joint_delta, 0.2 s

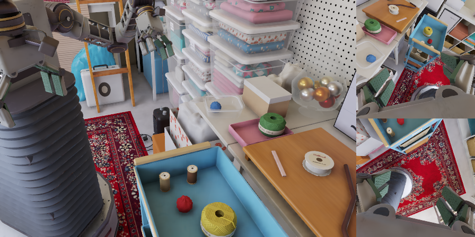R joints 121 57 -96 112 -66 102 -123, 467 -223 345, 0 0 -100, 0 -100 0, 112. L joints 1 58 23 137 83 -85 39, 467 293 272, 54 -43 -72, -13 -89 43, 112. Torso joints 225. Camera 912 -509 620, -35 75 -56, 91 42 0

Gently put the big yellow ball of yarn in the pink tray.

R500500500500499500500500 L549539392493447558523500
